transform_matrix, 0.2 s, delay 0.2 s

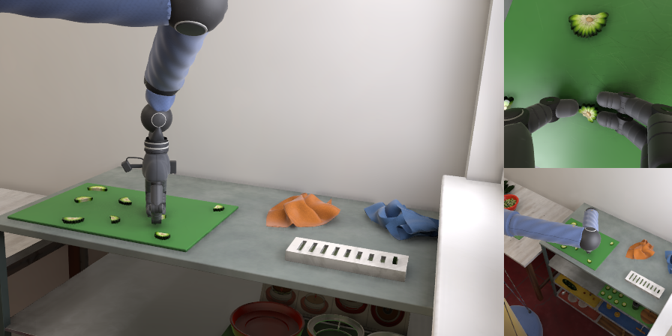R 171 -820 10, 0 0 -100, 93 -36 0, 24, tips 0 -24 158, 15 21 158, -15 24 160. Base. Camera -1106 -301 515, 82 -51 -26, -52 -85 5
matrix: 0.361 0.933 0.005 0.171 0.933 -0.361 0.001 -0.820 0.003 0.004 -1.000 0.010; gripper: 0.024; thumb: 0.000 -0.024 0.158; index: 0.015 0.021 0.158; middle: -0.015 0.024 0.160
base: 0.000 0.000 0.000

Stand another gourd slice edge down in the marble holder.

matrix: 0.361 0.933 0.005 0.170 0.933 -0.361 0.002 -0.820 0.003 0.004 -1.000 0.018; gripper: 0.009; thumb: 0.000 -0.022 0.157; index: 0.015 0.021 0.159; middle: -0.015 0.020 0.159
